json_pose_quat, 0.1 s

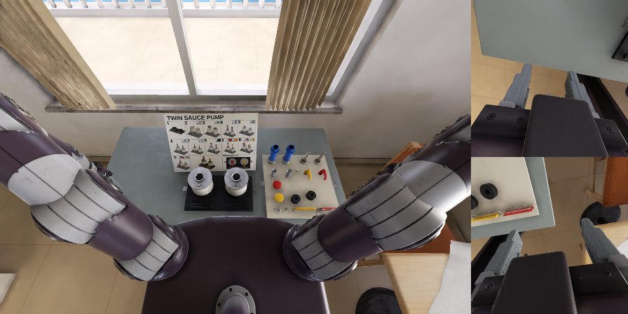R 274 -529 212, 0 0 -100, -1 -100 0, 94. L 274 465 215, -1 -1 -100, 2 -100 1, 54. Base. Head 0 58. Camera 10 -1 862, 53 0 -85, 0 -100 0
{"right": {"position": [0.274, -0.529, 0.212], "rotation": [0.002, -1.000, 0.003, 0.002], "gripper": 0.094}, "left": {"position": [0.274, 0.465, 0.215], "rotation": [0.004, 1.000, 0.012, -0.003], "gripper": 0.054}, "base": [0.000, 0.000, 0.000], "head": [0.001, 1.014]}

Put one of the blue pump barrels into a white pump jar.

{"right": {"position": [0.282, -0.516, 0.211], "gripper": 0.054}, "left": {"rotation": [0.006, 1.000, 0.012, -0.003]}}
